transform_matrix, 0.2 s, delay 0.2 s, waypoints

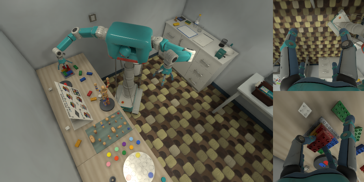R 178 -730 92, -1 1 -100, 62 78 0, 25, tips 0 -18 122, 85 0 118, 0 21 122, -76 0 121. L 431 352 517, 0 0 -100, -1 -100 0, 126, tips 0 73 123, 73 0 123, 0 -73 123, -73 0 123. Base. Camera 1119 218 1321, -54 -4 -84, -19 98 7
right matrix: -0.783 0.622 -0.009 0.178 0.622 0.783 0.006 -0.730 0.010 -0.001 -1.000 0.092; gripper: 0.025; thumb: 0.000 -0.018 0.122; index: 0.085 0.000 0.118; middle: 0.000 0.021 0.122; ring: -0.076 0.000 0.121
left matrix: 1.000 -0.015 -0.002 0.431 -0.015 -1.000 -0.003 0.352 -0.002 0.003 -1.000 0.517; gripper: 0.126; thumb: 0.000 0.073 0.123; index: 0.073 0.000 0.123; middle: 0.000 -0.073 0.123; ring: -0.073 0.000 0.123
base: 0.000 0.000 0.000

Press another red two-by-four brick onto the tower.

right matrix: -0.783 0.622 -0.009 0.175 0.622 0.783 0.006 -0.730 0.011 -0.001 -1.000 0.070; gripper: 0.011; thumb: 0.000 0.006 0.107; index: 0.086 0.000 0.117; middle: 0.000 -0.014 0.099; ring: -0.075 0.000 0.122
left matrix: 1.000 0.000 -0.001 0.431 0.000 -1.000 0.000 0.352 -0.001 0.000 -1.000 0.516
